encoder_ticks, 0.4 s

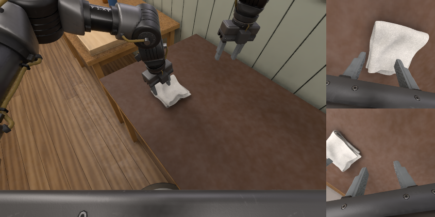R joints 119 22 -124 81 -69 32 -40, 602 -236 202, -1 7 -100, 13 -99 -7, 55. L joints 102 3 -113 87 -59 7 33, 559 6 76, 11 -14 -98, 61 -77 18, 62. Torso joints 680. Base. Head 0 56. Camera 121 0 564, 56 0 -83, 0 -100 0
3400,2303,637,2971,1268,2414,1590,55,3207,2086,761,3036,1372,2133,2426,62,680,0,0,2048,2047,2686

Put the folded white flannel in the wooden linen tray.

3401,2303,637,2971,1267,2415,1590,55,3165,2078,733,3017,1406,2100,2413,62,680,0,0,2048,2047,2685
